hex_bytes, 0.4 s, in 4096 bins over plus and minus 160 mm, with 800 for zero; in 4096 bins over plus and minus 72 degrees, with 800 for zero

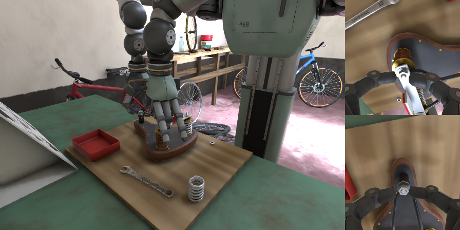R -116 279 667, -1 100 0, 72 0 70, 17, tips 0 -18 128, 23 101 130, 0 17 130, -23 98 133. L -31 251 505, 0 100 1, -37 -1 93, 16, tips 0 18 129, 23 -103 129, 0 -16 130, -23 -102 129. Base. Camera 368, 0 40 92, 100 0 0

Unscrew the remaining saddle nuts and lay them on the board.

8017FD7FF8027F7A56E8E80084680C8008098078007FE8038008048077F37F7803804800CAEE9F8007D080C8007F47F78008378098007F9801800800800
